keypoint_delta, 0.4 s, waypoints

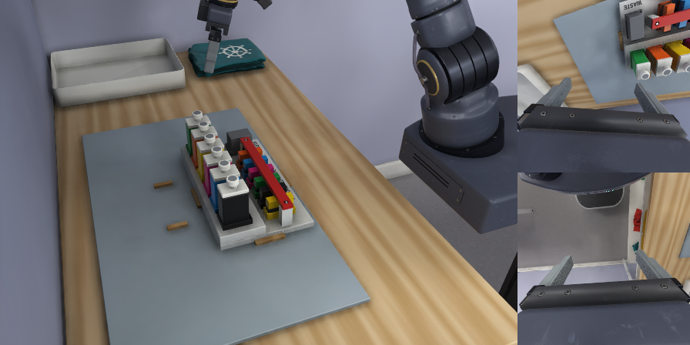R 438 262 1101, 0 100 0, -94 0 -35, 110. L -106 417 1008, -25 97 0, 1 0 -100, 110. Base. Camera 644, 0 59 81, 100 0 0

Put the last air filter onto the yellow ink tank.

R500500500500500500500500500 L500502499500500500501500500 B500500500
